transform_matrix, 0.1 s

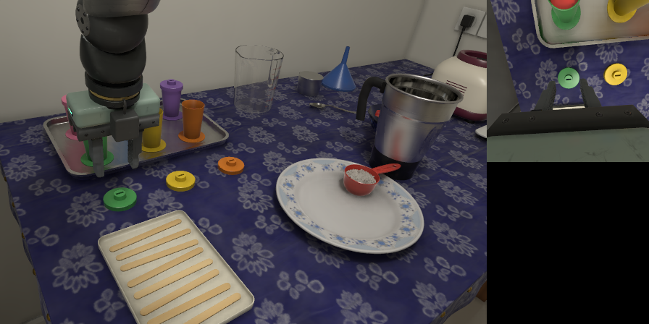R 631 116 74, 15 0 -99, 0 -100 0, 42. Base. Camera 162 261 400, 64 -54 -54, -58 -80 12
matrix: 0.988 0.002 0.154 0.631 0.001 -1.000 0.003 0.116 0.154 -0.003 -0.988 0.074; gripper: 0.042
base: 0.000 0.000 0.000

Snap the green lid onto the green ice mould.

matrix: 0.988 0.002 0.153 0.632 0.001 -1.000 0.003 0.115 0.153 -0.003 -0.988 0.067
